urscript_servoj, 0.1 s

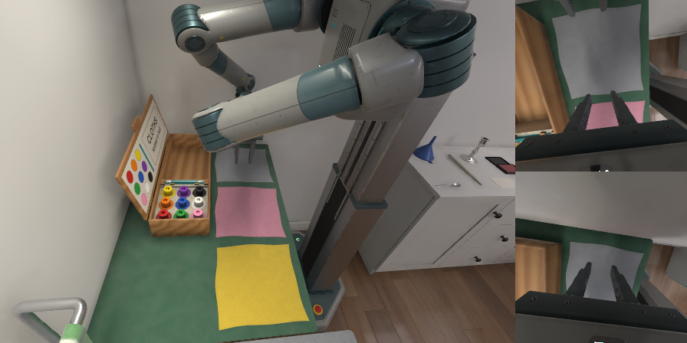R joints 81 -9 147 128 -40 -55 -50, 304 -374 888, 0 1 -100, -100 0 0, 46. L joints 58 -13 -113 93 58 -78 25, 304 -194 883, 0 0 -100, -100 0 0, 46. Torso joints 938. Camera 429 639 1546, -17 -74 -65, -98 13 12
servoj([1.4195, -0.1578, 2.5572, 2.2265, -0.7004, -0.9630, -0.8713]) # right
rq_move(163) # right
servoj([1.0194, -0.2244, -1.9710, 1.6180, 1.0053, -1.3687, 0.4424]) # left
rq_move(163) # left
set_torso([0.938])

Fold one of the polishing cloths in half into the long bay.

servoj([1.3425, -0.1547, 2.5655, 2.1727, -0.6529, -0.9773, -0.8759]) # right
servoj([0.9776, -0.2386, -1.9986, 1.5751, 0.9738, -1.3453, 0.4405]) # left
